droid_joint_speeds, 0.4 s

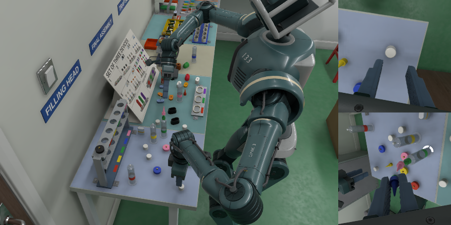R joints 83 45 -94 113 -78 47 51, 407 -26 206, -1 65 -76, 16 -75 -65, 14. L joints 59 76 -87 132 65 -75 -126, 296 287 84, 0 0 -100, 10 100 0, 37. Torso joints 452. Base. Camera 243 897 991, 11 -72 -69, -99 -16 0

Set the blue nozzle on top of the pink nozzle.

[0.00, 0.00, 0.00, 0.00, 0.01, 0.00, -0.01, 0.91, -0.06, -0.04, -0.04, 0.01, -0.10, 0.03, 0.08, 0.66, 0.000, 0.000, 0.000, 0.000]
